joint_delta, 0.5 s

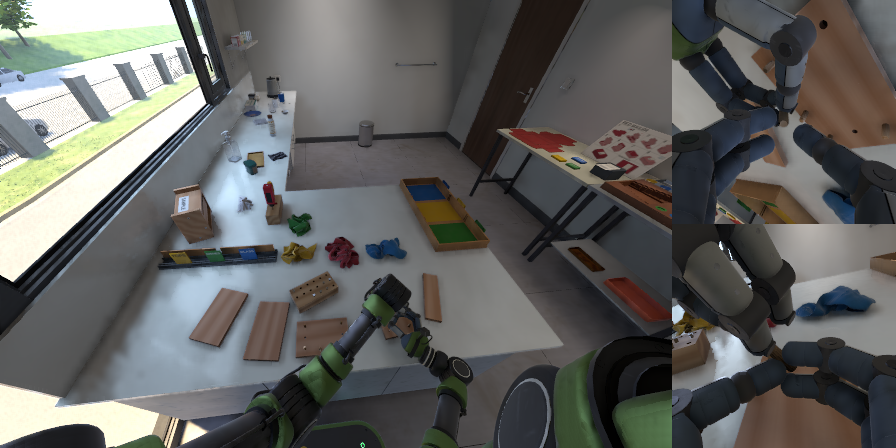R joints 43 -18 89 92 -93 -12, 461 -273 905, 98 17 -4, 16 -98 -13, 0, tips 0 -7 129, 12 8 131, -12 5 129. L joints -52 23 85 -22 -91 -71, 461 -260 939, 7 -54 -84, 62 68 -39, 13, tips 0 16 145, 12 -14 147, -12 -14 147. Torso joints 677. Base. Head -6 43. Camera 115 -10 1688, 72 -7 -69, -10 -99 0

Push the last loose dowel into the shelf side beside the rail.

Rt500501500i500494496m500500500 L498503484501512507494t500495500i500506500m500505500 B500500500
